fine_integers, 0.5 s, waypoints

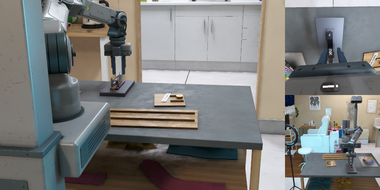R 724 -21 86, 0 -1 -100, 6 -100 1, 31. Base. Camera -912 -427 508, 94 17 -30, 18 -98 -2
72430,-2118,8590,31344,960,-39,3104,0,0,0

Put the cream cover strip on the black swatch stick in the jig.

69098,-8877,9706,28232,13791,-52,3104,6,0,-3
